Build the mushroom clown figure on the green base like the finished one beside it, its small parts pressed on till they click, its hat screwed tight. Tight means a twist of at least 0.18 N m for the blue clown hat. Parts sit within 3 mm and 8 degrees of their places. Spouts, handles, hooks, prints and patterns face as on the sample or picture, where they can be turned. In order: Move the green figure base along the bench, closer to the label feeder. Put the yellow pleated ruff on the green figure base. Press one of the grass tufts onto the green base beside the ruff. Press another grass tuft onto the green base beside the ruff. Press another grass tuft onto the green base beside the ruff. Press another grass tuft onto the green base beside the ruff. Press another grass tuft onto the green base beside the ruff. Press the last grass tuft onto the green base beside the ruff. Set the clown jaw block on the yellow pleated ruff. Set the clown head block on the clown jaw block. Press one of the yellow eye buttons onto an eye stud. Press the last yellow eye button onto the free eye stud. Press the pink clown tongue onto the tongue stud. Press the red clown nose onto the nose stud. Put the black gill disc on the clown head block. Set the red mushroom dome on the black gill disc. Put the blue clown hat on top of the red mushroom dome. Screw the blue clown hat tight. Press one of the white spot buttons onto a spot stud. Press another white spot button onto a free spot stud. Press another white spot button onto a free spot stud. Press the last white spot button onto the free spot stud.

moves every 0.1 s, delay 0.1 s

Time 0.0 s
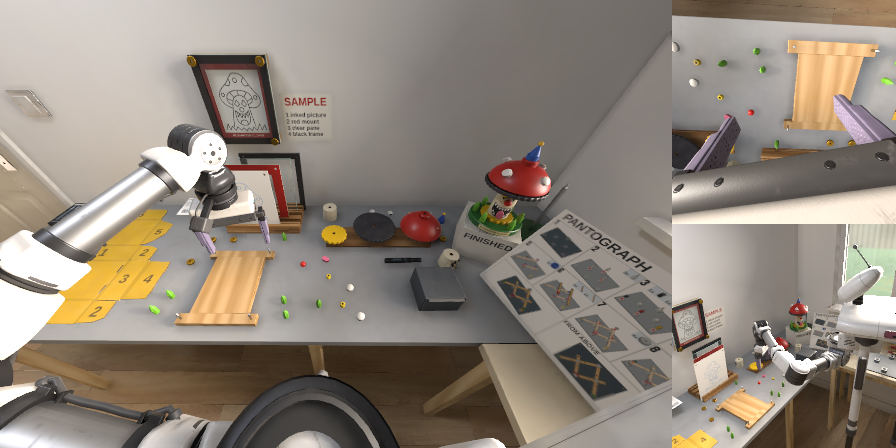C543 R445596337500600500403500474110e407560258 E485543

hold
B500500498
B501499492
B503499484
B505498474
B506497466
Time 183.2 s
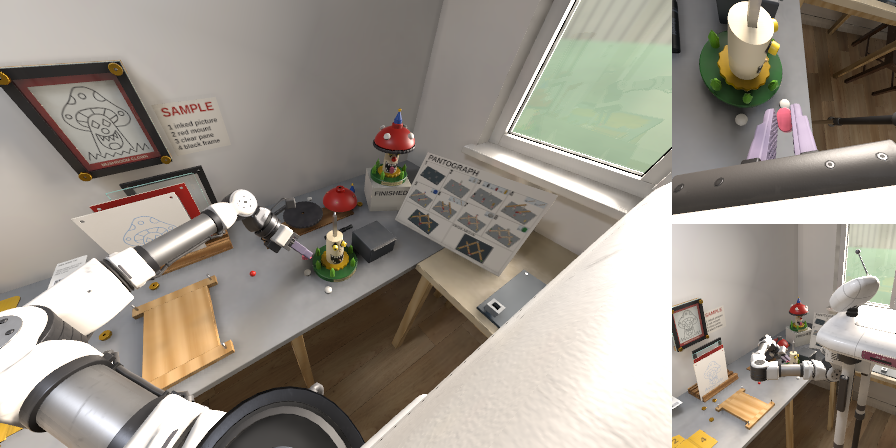C543 R479627354563578503556458429017e404574270 E469543

R464540494519496505500
R466540494519495504500
R471539495519495504500
R477535497517496504500
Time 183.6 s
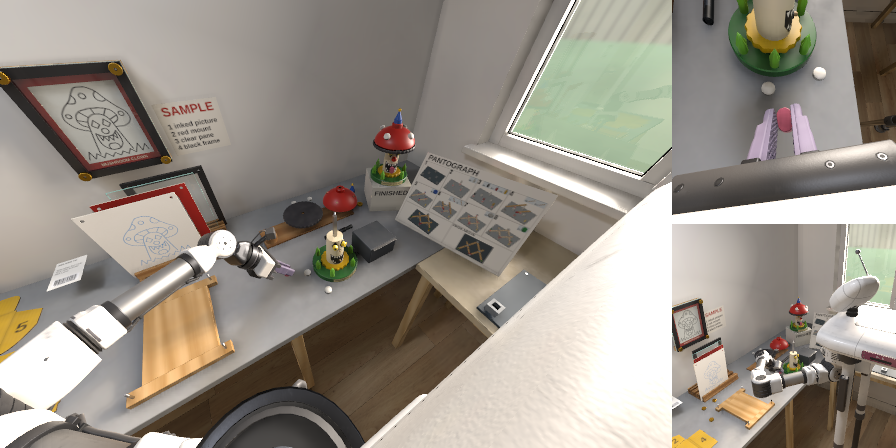C543 R466641352559577525561478424017e400583251 E469543

R486528499514497503500
R492520500510498502500
R497511500
R499504500502500501500
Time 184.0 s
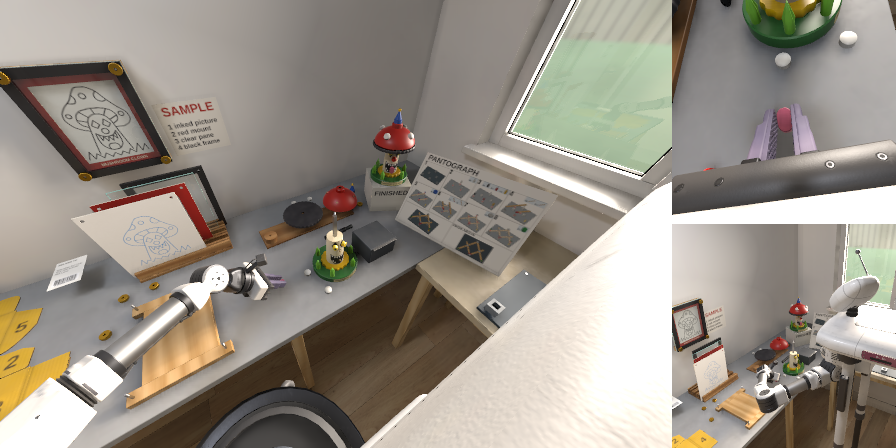C543 R458654351554571544566497425017e401594239 E469543

hold
hold
R500504500
R500508500
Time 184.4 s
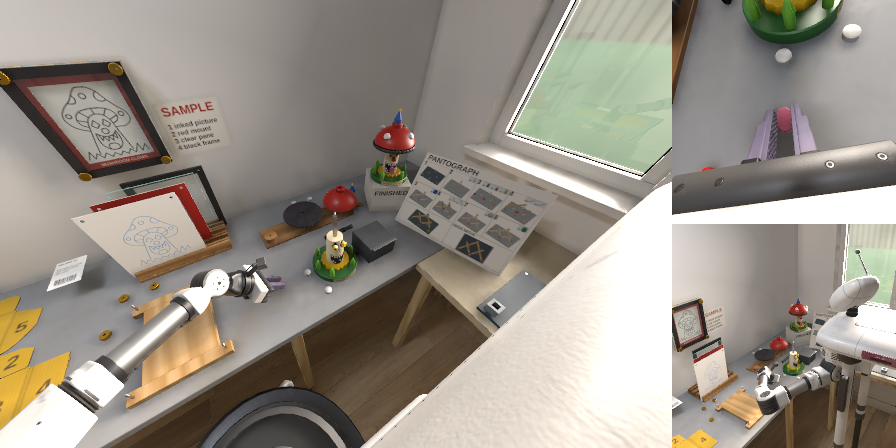C543 R457656351553571547566500425017e401594239 E469543

R501511500
R500509500
R500506500
hold
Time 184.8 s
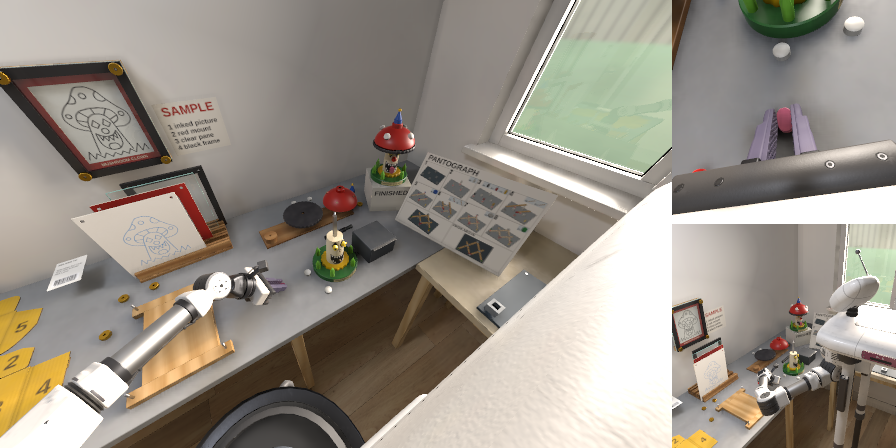C543 R457659351553571547566500425017e401596239 E469543

hold
R500501500500500500510
R500501500500500500509
hold
hold
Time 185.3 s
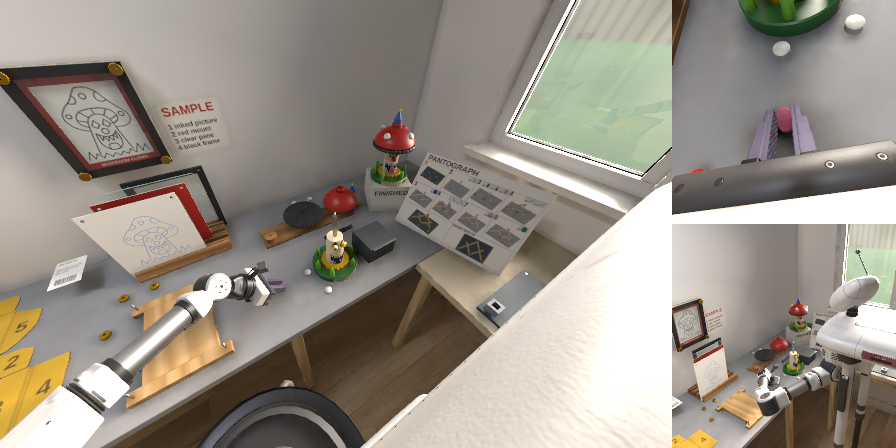C543 R457660351553570547566500425021e402597239 E469543

hold
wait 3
R497490497500500500506
R493482494499500501500
R491479493497500503500
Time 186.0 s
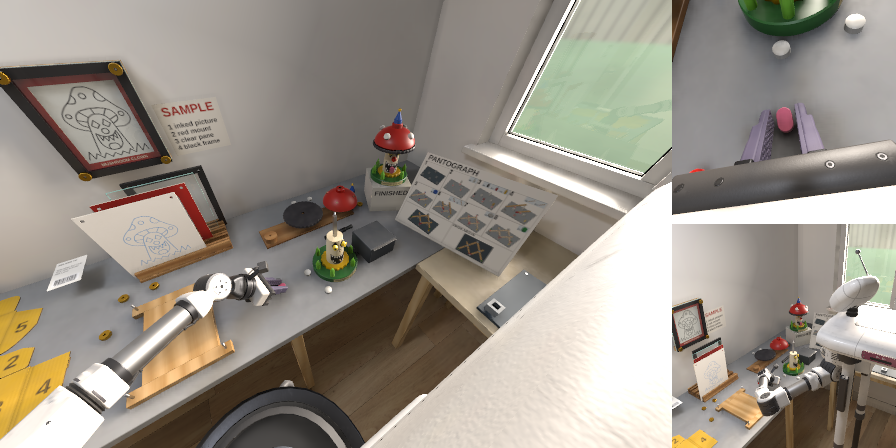C543 R457659350553570547566500425026e401596238 E469543

R493484494494500506500
R496489497491500509500
R498494498489500512500
R500496500488500514500
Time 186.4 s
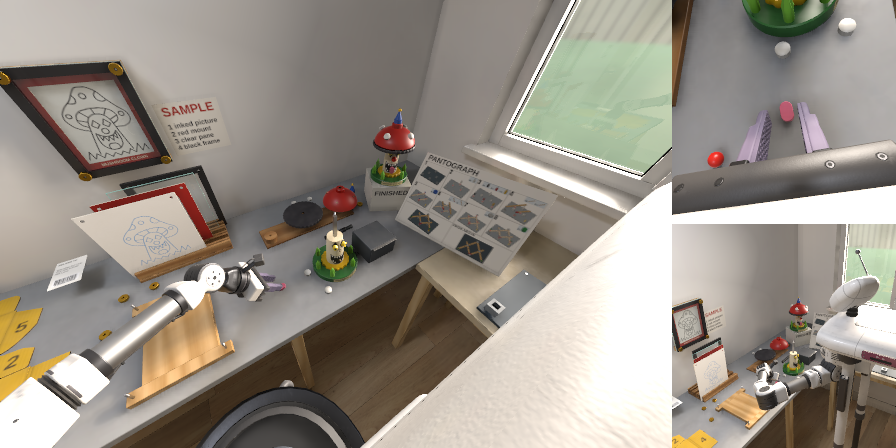C543 R454652348549576543566500425032e400585240 E469543

R501497500487500515500
R501497501487500515500
R501497502487500514500
R501497502487500514500
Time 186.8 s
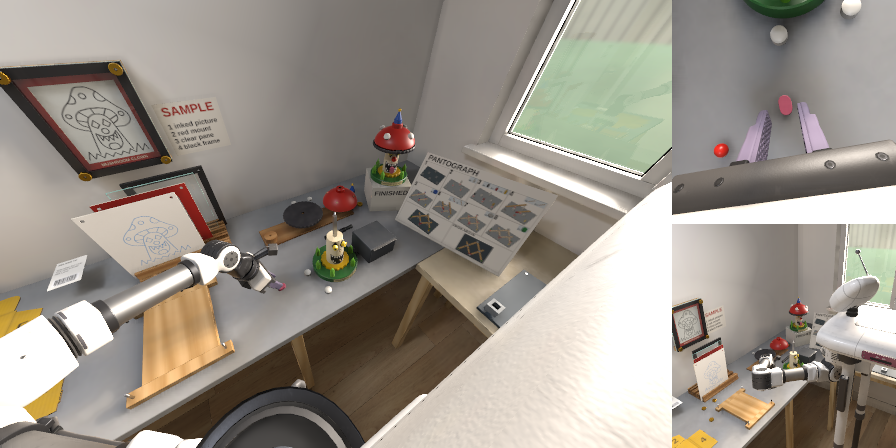C543 R454651348533590529566500425032e401569254 E469543

R502497502487500514500
R502497502487500515500
R502497502487500515500
R502497502487500515500
